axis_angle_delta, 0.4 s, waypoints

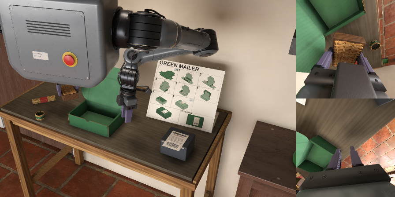R 228 -121 146, 2 9 -100, -78 -62 -7, 30. L 374 230 142, 12 11 -99, -64 77 1, 76. Base. Camera -844 -468 927, 83 19 -52, 24 -97 2

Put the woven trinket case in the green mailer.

right position: 0.1 0.0 0.0
left position: -5.6 -10.7 0.3; rotation: -0.02 -0.02 -1.00 24.6; gripper: 7.1
base: 0.0 0.0 0.0
